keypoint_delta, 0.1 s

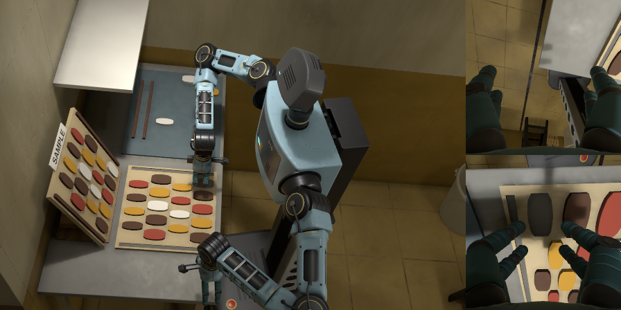R 57 1566 1024, 0 100 -1, -3 -1 -100, 43, tips 19 -29 131, 19 29 131, -19 30 131, -19 -30 131. L 88 1457 587, 0 100 0, -20 0 98, 112, tips 19 66 131, 19 -66 131, -19 -66 131, -19 66 131. Base. Camera 1628, 9 81 58, 99 -11 0

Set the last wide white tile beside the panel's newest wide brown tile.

R484499572500500506500500497t500500500i500500500m500500500r500500500 L500500501500500499500499499 B500500500
